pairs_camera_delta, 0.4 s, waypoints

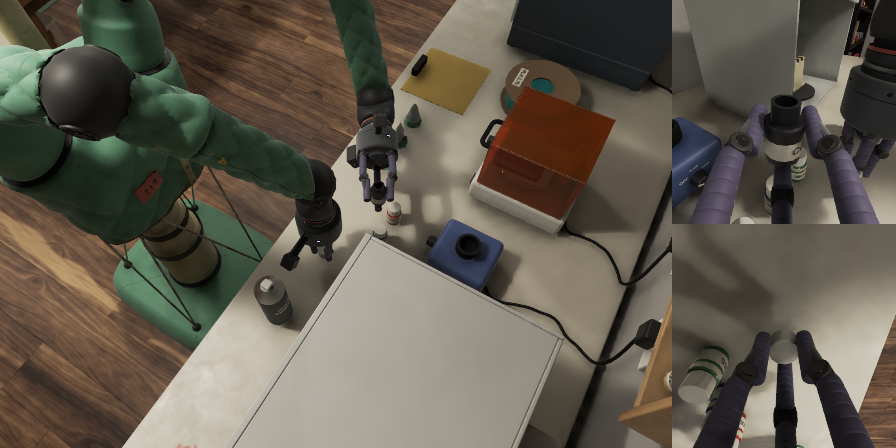R -24 50 1017, 5 47 88, -100 0 6, 25. L 80 -48 939, -1 88 -47, -89 -23 -39, 35. Camera 1715, -5 -48 -88

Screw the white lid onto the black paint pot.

R: position x=+17 y=-72 z=-109 rotation rx=-1.5 ry=-11.0 rz=-19.7 grip=-8 | L: position x=+0 y=+0 z=+0 grip=-6
